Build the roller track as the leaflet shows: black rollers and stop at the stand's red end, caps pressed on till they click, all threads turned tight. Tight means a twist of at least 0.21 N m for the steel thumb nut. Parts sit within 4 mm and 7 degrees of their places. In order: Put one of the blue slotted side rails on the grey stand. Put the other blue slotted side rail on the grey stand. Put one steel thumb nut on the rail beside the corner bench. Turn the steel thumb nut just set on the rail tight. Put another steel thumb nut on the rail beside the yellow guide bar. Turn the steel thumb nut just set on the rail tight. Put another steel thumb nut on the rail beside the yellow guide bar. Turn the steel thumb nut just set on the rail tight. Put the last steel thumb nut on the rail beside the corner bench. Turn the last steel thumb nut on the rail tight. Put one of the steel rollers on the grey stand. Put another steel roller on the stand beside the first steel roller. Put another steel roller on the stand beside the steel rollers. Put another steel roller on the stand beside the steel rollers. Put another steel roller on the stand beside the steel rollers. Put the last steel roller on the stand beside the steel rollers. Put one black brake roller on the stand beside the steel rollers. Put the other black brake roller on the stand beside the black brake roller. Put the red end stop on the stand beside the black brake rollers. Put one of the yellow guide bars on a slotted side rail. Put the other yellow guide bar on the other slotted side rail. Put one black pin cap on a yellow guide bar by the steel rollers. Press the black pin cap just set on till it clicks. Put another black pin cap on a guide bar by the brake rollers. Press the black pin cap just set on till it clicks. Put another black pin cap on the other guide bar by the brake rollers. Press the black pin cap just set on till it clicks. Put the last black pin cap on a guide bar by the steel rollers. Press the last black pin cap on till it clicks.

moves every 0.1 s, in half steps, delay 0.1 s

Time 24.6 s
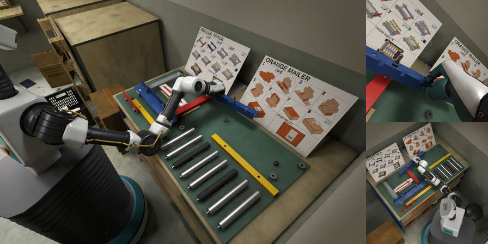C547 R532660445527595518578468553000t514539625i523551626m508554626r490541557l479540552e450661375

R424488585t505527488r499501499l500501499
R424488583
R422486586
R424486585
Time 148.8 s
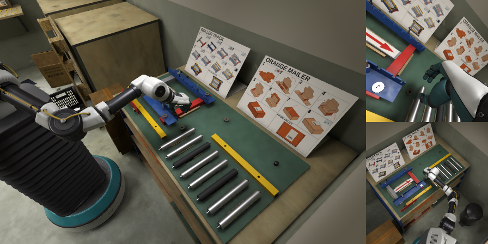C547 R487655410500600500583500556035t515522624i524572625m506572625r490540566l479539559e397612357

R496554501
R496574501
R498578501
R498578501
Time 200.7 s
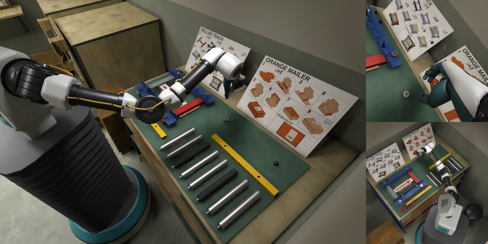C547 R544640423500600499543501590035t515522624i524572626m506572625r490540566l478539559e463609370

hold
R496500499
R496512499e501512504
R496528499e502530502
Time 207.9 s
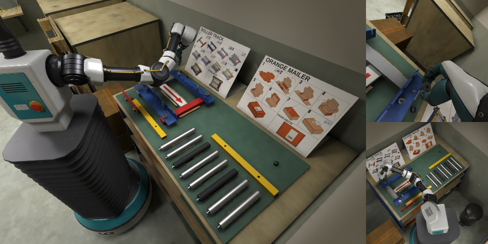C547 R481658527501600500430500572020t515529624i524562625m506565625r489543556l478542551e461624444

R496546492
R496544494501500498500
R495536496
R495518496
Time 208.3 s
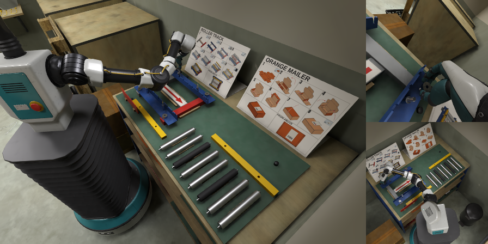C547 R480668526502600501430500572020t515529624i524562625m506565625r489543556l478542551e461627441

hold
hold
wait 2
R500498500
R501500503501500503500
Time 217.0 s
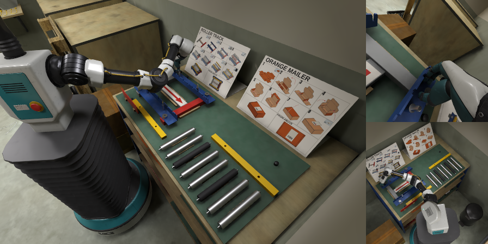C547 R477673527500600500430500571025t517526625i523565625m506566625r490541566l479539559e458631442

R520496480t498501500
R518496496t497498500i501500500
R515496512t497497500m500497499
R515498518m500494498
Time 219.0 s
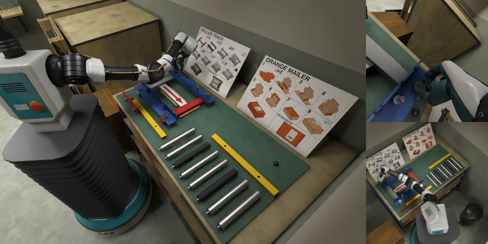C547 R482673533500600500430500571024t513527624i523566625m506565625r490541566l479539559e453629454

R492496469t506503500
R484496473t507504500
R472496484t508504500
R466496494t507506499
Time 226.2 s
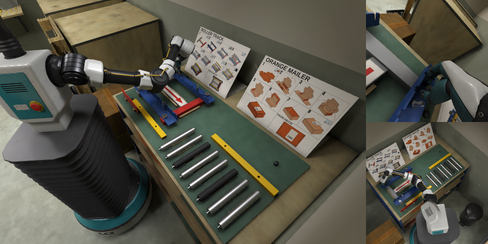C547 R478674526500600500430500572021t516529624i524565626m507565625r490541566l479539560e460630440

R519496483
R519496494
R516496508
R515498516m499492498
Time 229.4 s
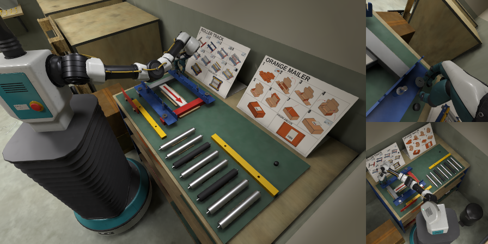C547 R485674531499600500427500568028t515524624i523567625m507568625r490541566l479539560e453627456

R480496484501472498500i501502501
R481496481501472498500i501502501
R484496479500476500500t500505500i501497501m500495500
R490496486500486500500i500495500
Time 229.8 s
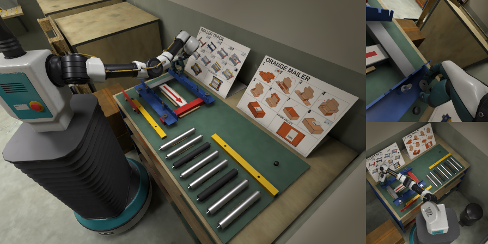C547 R482674529500600500415500553030t515524624i524569625m507569625r490541566l479539560e451625460

R494496492i500494500m500494500
Rt500504500i500494500m500495500
R498494495498506499500t501507499i499496499m500496499l500500499
R499496496498526499500t503522492i498490496m499490495r500500497l500500498
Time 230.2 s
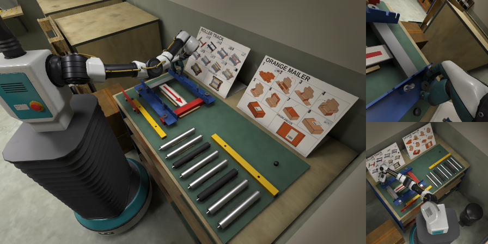C547 R481674528500600500413500549022t515527625i524564626m507564626r490541566l479539560e451625460

R500496494500544500500t505536484i497483493m499484491l501500497
R498494493502552501500t505538482i497481492m499482490r500500497
R496494494502556501500i497479492m499480490r500500497l501501497
R497494497500554500500m498479490
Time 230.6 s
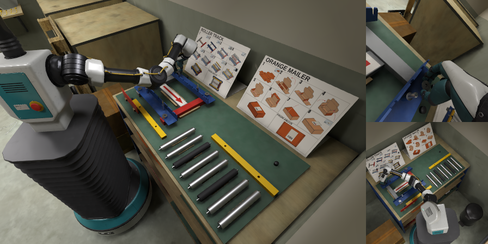C547 R482674527500600499432501574018t514531623i524564625m507565625r490541563l479539557e457630447

R497494497500554500500r500500497l500500498
R499494497500554500500t509536483i496482493m498478490r500500497l500500498
R499494497500556500500
R498494499503556499500t512535483i496482493r500501497l500501498
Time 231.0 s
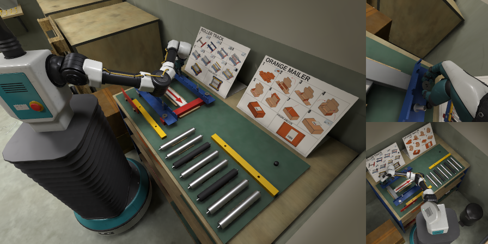C547 R481674527500600499466501594017t510532623i525562625m506565625r490540560l479540554e463628432

R497494497503550499500t509528489i497486495m499483493
R497492497t504510498i498496499m499494498r500500501l501500500
R498492499500500500500t501499500i499502500m499500500l500499501
R498492499500482500500t502496500i499504500m499502499
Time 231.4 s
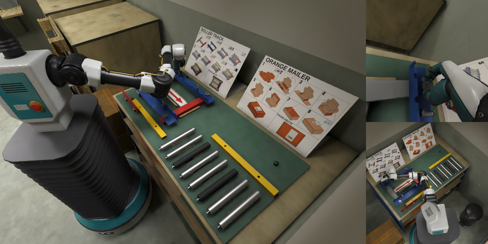C547 R481674527500600500492500600018t508531623i526562625m507566626r490541558l479540553e466625425

R501494498500472500500t502495500i500506500m500504499
R501496496500454500500t504493500i499507500m500506499r500500502l500500503
R501496498500438500500t504495501i499506500m500504500r500500504
R498496499500428500500t504497501i498503500m500500501l501500503
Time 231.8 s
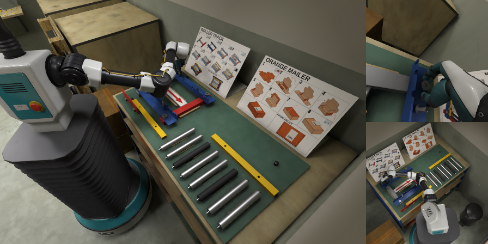C547 R482674527500600499465501594030t511525623i525569625m506571625r490540561l478539555e464627429

R496496499501426498500i499500500m500498500r500501503l501500503
R496496499501432498500r500500502
R497496497500442500500t501501500r500500502
R497496497500450500500l500500501
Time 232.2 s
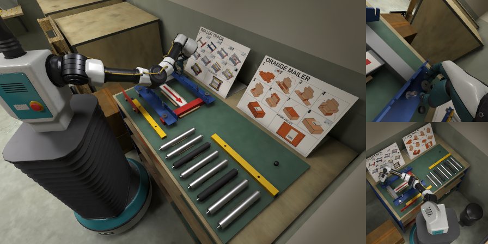C547 R482674528500600500424500565032t514523624i524570625m506570625r490541564l479539558e456629448

R495494496501468498500l500500501
R495494496499488497500r500500501
R498496493
R498496495500500500500
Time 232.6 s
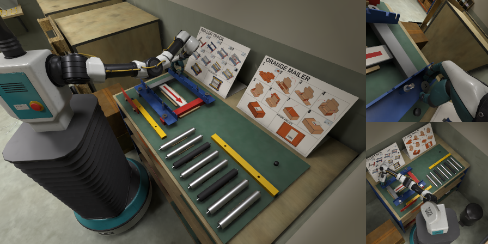C547 R481674528500600500413500549031t515524624i524570625m506570625r490541566l479539559e451625460

hold
hold
R495496496501502498500t500504500i500497500m500496500
Ri500496500
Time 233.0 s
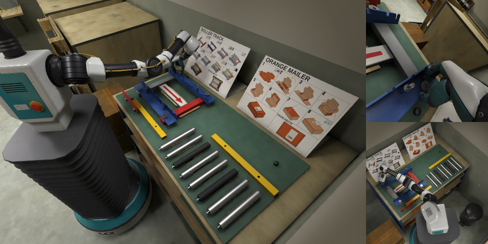C547 R481674528500600500413500549031t515524624i524570625m506570625r490541566l479539560e451624461

R496494494501504498500t500504500m500496500
R496494494500506500500t500504500i500496500m500496500
R498496495500518500500t500504500i500496500m500498500
R498496495500532500500t500499500i500499500m500501500
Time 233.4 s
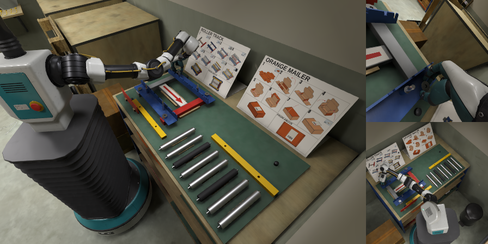C547 R481674528500600500415500553023t515528624i524566625m506566625r490541566l479539560e452626458

R498496495500538500500t502514496i499495498m500494497r500500499l500500499
R497496497500538500500t504528489i498487496m499486494r500500497l500500497
R497496497502538501500t506538482i497481493m499480491l501500497
R496496499502538501500t506532486i498484495m499483493r500500497
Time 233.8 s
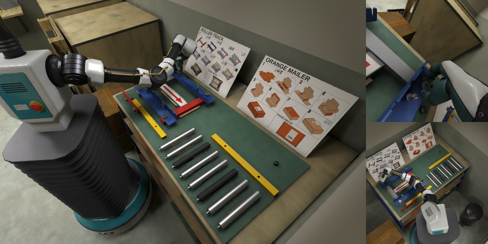C547 R481674527501600499432501573019t513531623i524564625m506565625r490541564l478539558e457630446

R496494499500538500500t508535483i497483493m499482491r500500497l501501498
R496494499500536500500t510535483l501501498
R496494499502528501500i497484494m500481491r500500497l500500498
R496494499503520499500t513535483r500500497l500500498
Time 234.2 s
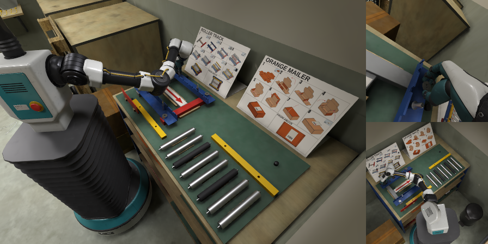C547 R481674527500600499453501588017t509532623i524563624m505565624r490541561l479540555e462629435

R498494499501516498500
R496494499500514500500t514535483r500501497l500501498
R496494499500512500500
R497494497500512500500t516536482l500501498
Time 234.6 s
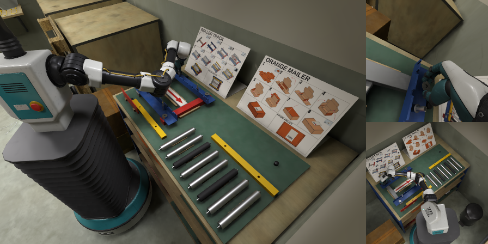C547 R481674527500600500463500593017t508531623i525562624m508565625r490541558l479540553e463627431

R497494497500514500500r499501499
R497494497500514500500
R496494499500514500500t517536482i496485494m497480490r499501499l500501499
R496494499500514500500
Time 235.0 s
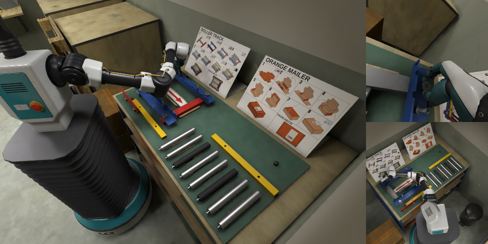C547 R481674527500600500472500596017t508532623i525562624m508565625r490542557l478541551e464626429

R496494499500514500500t519536482r500501499
R496494499500514500500
R498494499501516498500
R498494499501516498500
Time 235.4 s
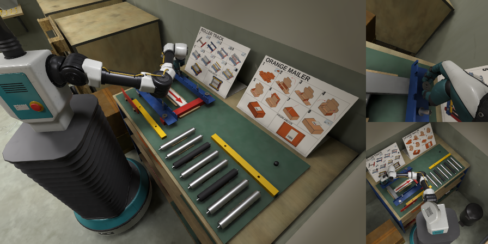C547 R481674527500600499481501598017t515532624i524562624m505565625r490543556l478542551e465626427

R501494498501514498500t507535482m500481491
R504494495501514498500t497524489i498484494m500477490
R503494491500514500500t492513493i498486495m500482492
R504494489500514500500t492514493
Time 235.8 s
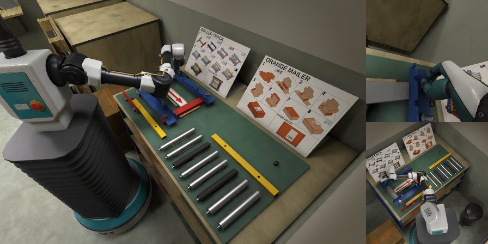C547 R480674529500600501491499600000t528553616i523557623m505560624r490543556l478542551e466625425

Rt493516491i498485494m500481491
R504496489
Rt493516491i499483494
Rt493517490i498483493m495479490
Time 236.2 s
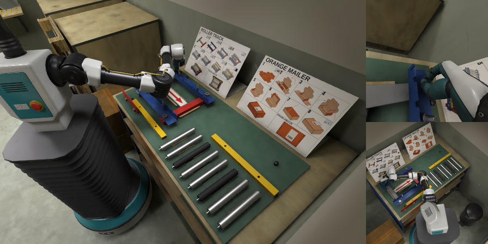C547 R480674529500600501495499600000t528553617i523558624m510560625r490543556l478542551e466624424

R505496487496500499500t495516491m495480490
R508498484494496498500t493507497i498489496m496486493r500499502l500499501
R511500481494488498500t492486505i500502500m499499498r500498507l501498505
R511500481496482499500t489472507i500511501m501508499r500498506l501498508
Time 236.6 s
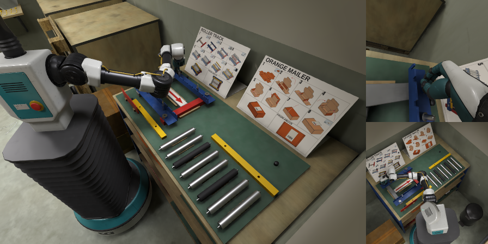C547 R480674528500600500493500600000t528553617i523558625m506562626r490542557l478541551e466624425

R512500483497474497500t489470508i500511501m500508499l501498507
R514502486497454497500t487466507i500510500r500500502
R514504490496436499500t482464507i500504500r500500502l500500502
R505502498498426499500t488481501r500500502l500500501
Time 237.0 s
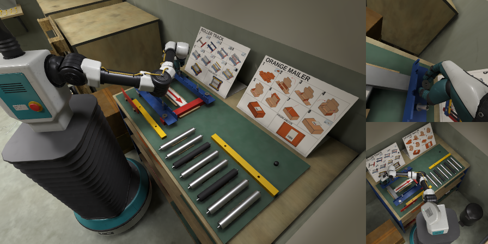C547 R482673526501600499467501594031t519526624i524572626m506572626r490541563l479539559e465625428

R499500497498424499500t498500500i500496499r500500502
R493498495500450500500t502508500m501498500r500500502
R491496495500480500500t503508500i500494499m501498499
Rt502505500i500495500m501498500
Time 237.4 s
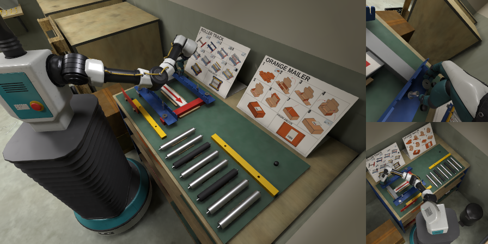C547 R482674527501600499431501572036t513521625i524572625m506571625r490541565l478539560e458629444

Rm500497499
Rt501502500i500499500m500499500
R494494500499502502500t501505499i499498500m500496499
R489494502501502503500t501511498i499495499m500493498r500500498l501500498
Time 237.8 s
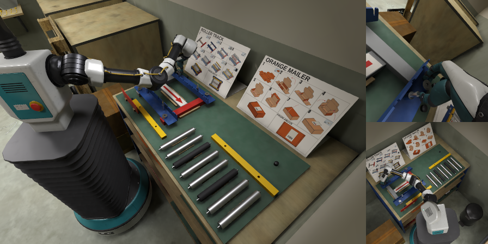C547 R482674526501600499430501571032t515524624i524569625m506572626r490541565l478539560e458630445

R486494497t501515496i499493498m499491497r500500497l501500497
R484494490t501515496i499492498m499491498
R483494490t503523492i499490497m499488496r500500497l501500497
R482494491t504523491m500487495r500500497
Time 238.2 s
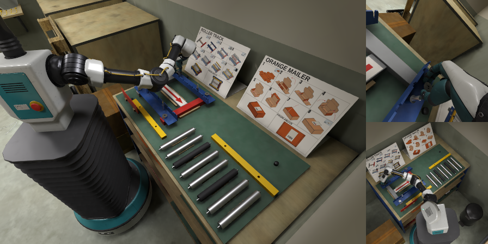C547 R480674526500600499430501572016t515533623i523561623m506567625r490540563l479539557e459630442

Rt500513495i500496499m500490496l500500498
Rt498502500i500502502m500494499r500500497l500500498
R499496497t498492504i500503502m500499501l500500498
Ri500502501m500499501r500501497l500501498
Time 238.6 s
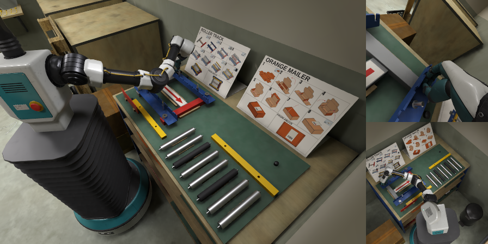C547 R477674526500600499430500572000t518546619i523558623m506561623r490540559l479539554e459630440

R502498494t498493503l500501498
R510498489t498494502l500501499
R520498486501498498500t498494502i501501501m500499500r500501501l500501500
R524498494t498494502r500501502l500500502
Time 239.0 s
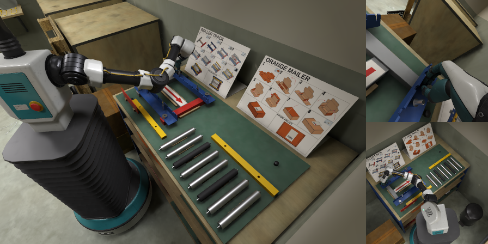C547 R478673525499600499430500572008t517539622i523559624m506565626r490541557l479540552e460629440

R521500507i501501501m500494499r500500503l500500503
R518500515t499492502i500505501m499495498r500499508l501498507
R519498513501502498500t498493501i500505500m499494497
R516496508t498494500m499493497
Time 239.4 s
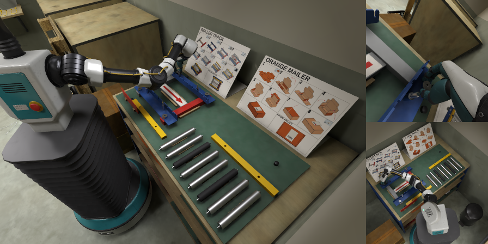C547 R482674527499600500429500571022t516531624i525566626m507570627r490541563l479539557e458629445

R508496501t499498500m500494498l500500501
Ri498494499m500496499
R497494497500500500500t500501500i498493498
Ri498492498
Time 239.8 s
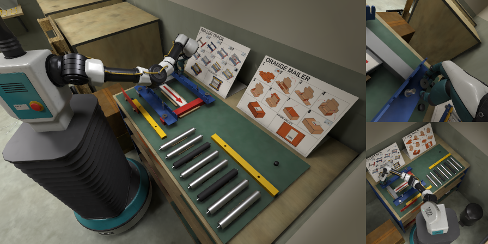C547 R483674528500600500430500571025t515527624i524571626m506564625r490541566l479539560e457629448

Ri498491498
Ri499491499m500499500
Ri499491498m501500500
Rt500498500i499492498m501503500
R496496492501496498500t500496500i499495498m501507500
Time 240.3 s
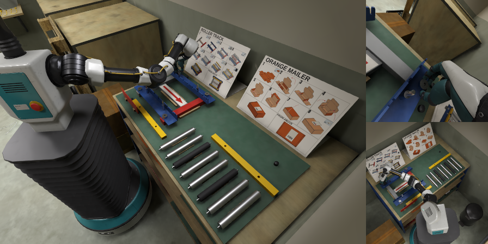C547 R483674528499600500430499571023t515528624i524568626m506563625r490541566l479539559e456629448

R489496490501490498500i499496498m500507500
R489494490501484498500m500504501
R494494492499478497500i500497499
R497496497499472497500
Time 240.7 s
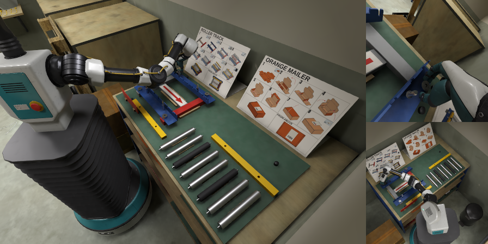C547 R482674527500600500424500565029t515524624i523567625m507570625r490541566l479539559e456629448

R498496499500468500500i500498500
R497496497500476500500i500499500
hold
hold
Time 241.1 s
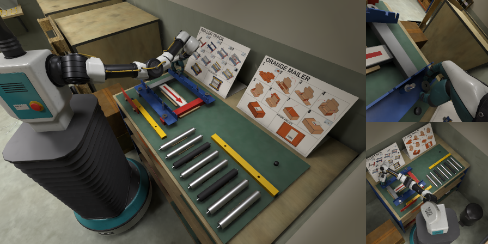C547 R482674527500600500413500550029t515524624i523567625m507570625r490541566l479539559e452625459

R498494495500500500500i500501500
hold
R494496498t500505500i500501500m500495500
R492496499i500501500
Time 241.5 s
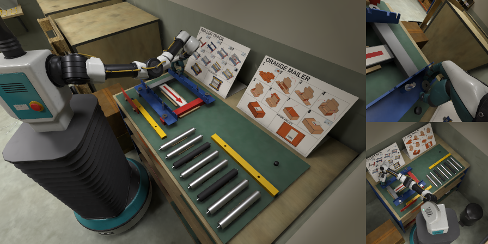C547 R482674527500600500413500549030t515524624i523569625m507570625r490541566l479539559e451625459

R490496499t500505500m500495500
R492496497499502502500t500504500i500501501m499500500
R497496497499506502500t501509498i500497500m499496499r500500499
R497496497500518500500t503522493i499490498m499490496r500500497l500501498
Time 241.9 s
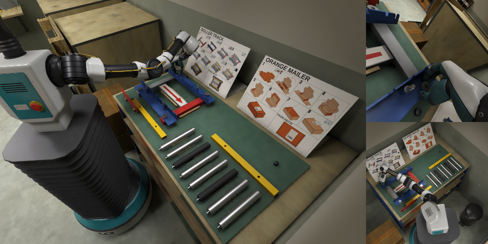C547 R481674528499600500414500550025t515528625i523570625m506566626r490541566l479539559e451625459

R495496496501532498500t504533486i498484495m499483493l501500497
R495494496500538500500t504535484i498485495m499482492r500500497l501500497
R494494498502538501500t506536482m499480490r500500497l501501497
R494494498502538501500t508537482i498485495m500478490l501500497
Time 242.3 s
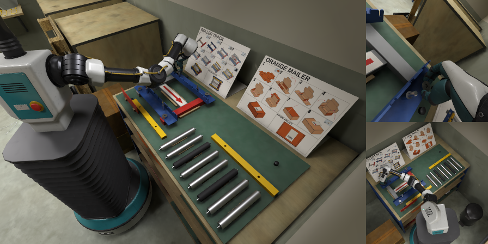C547 R481674527500600499427501569018t512531624i523564624m505565625r491541563l479539557e456629449

R494494498500538500500m501480490r499500497l500500498
R494494500500538500500r499500497l500500498
R494494498502538501500
R496494499502538501500t514538481i497487495m498479490r500501497l500501498
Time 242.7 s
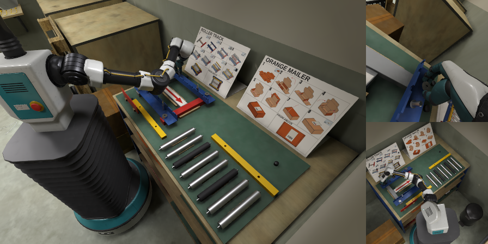C547 R481674527500600499449501586017t508532623i524562624m508565625r490540559l479540554e461629437

R496494499500538500500
R494494498500540500500t517537482
R495494496500540500500t518537481m495478489r500501499l500501499
R495494496500540500500t520537481
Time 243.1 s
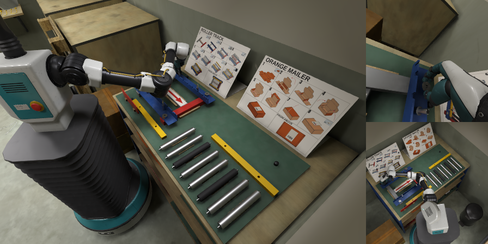C547 R481674528499600500475500597016t505533623i524562624m510565625r490541557l479540552e464626429

R497492497501536498500t522537481r500501499l500501499
R494492498501522498500i497485494m505486493r500501499
Rt523534483i496483494m505489495
hold
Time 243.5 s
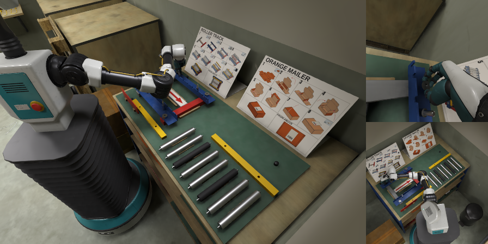C547 R482674527500600500494500600011t506536622i525564624m503559623r490542556l478542551e466624424

R488492498t522534482i496481493m501486493
R488492498500500500500t515525489i497486495m501490495
R485490499499496502500t505507498i499496499m501497499
R484490498499488502500t500499500i500501500m500501500
R486490497500480500500t500497500i500503500m500503500
